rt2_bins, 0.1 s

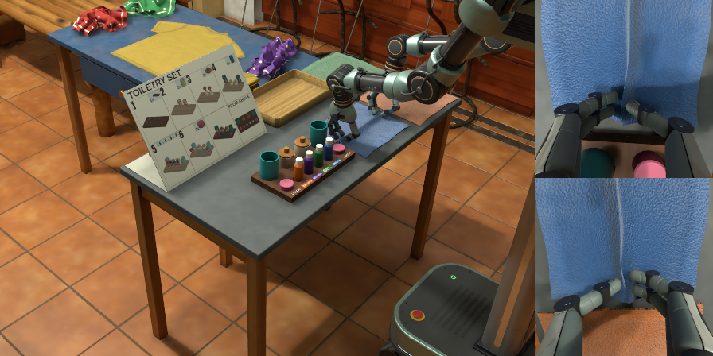R 513 -104 17, 5 21 -98, 100 -1 5, 11, tips 0 -12 140, 12 16 143, -12 18 144. L 515 96 18, 5 -22 -97, -100 1 -6, 13, tips 0 12 140, 12 -16 143, -12 -21 144. Base. Camera -434 1508 1117, 54 -60 -60, -74 -67 1

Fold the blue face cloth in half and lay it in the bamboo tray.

0 128 128 128 128 128 128 244 128 126 129 128 129 129 128 129 129 127 127 127 128 128 128 245 128 130 129 128 127 128 128 127 129 128 128 128
